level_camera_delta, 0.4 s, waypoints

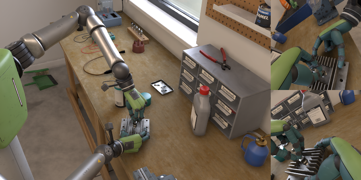R -11 852 826, 4 40 91, 100 -1 -4, 79, tips 15 2 124, 24 95 126, 7 96 125, -10 43 56, -22 42 51. L -9 817 869, 0 100 0, -67 -1 75, 0, tips 16 -39 125, 24 -51 125, 6 -55 125, -10 -42 56, -22 -42 51. Camera 887, 0 60 80, 100 1 0

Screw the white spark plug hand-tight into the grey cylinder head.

R500500500500500500485t500511500i500495500m500495500r500499500l500500500 L502499500500553500501t497488495i499503499m500507497r500499499l501500500
